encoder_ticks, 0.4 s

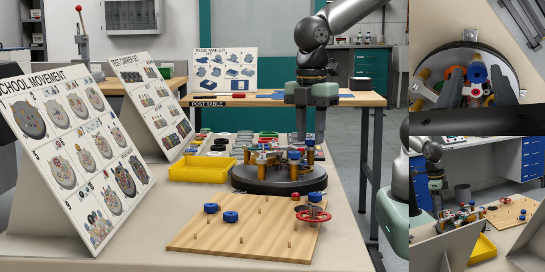R joints -36 -8 -7 127 -1 61 155, 323 149 93, 0 0 -100, -81 59 0, 34. Torso joints 385. Base. Camera 411 1383 337, 12 -97 -19, -99 -12 -2
1641,1959,1965,3488,2035,2744,3811,34,385,0,0,2048

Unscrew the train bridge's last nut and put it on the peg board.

1636,1959,1961,3492,2032,2740,3742,34,384,0,0,2048
